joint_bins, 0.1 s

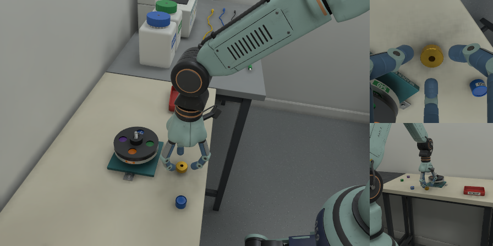R joints 6 14 109 2 45 -115, 429 -42 38, 1 0 -100, -31 95 0, 46, tips 0 -31 146, 27 15 147, -27 15 146. Torso joints 157. Camera 392 411 547, 7 -76 -65, -98 -16 8

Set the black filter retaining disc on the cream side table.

128 124 123 128 137 135 83 128 128 128 128 128 128 128 128 128 128
